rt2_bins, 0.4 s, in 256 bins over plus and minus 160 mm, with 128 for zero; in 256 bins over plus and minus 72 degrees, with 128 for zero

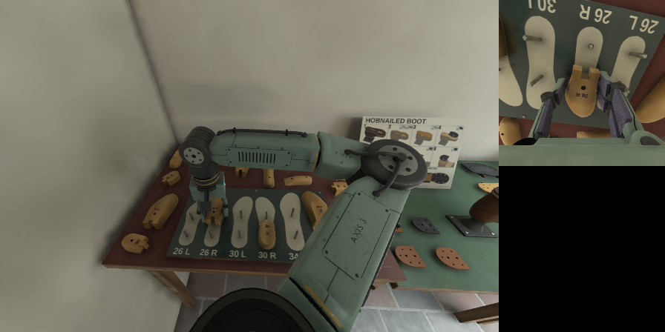R 543 124 895, 0 0 -100, -16 99 0, 53. Base. Camera 240 3 1351, 76 3 -65, 4 -100 0

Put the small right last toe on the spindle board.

0 128 128 114 128 128 128 163 128 128 128
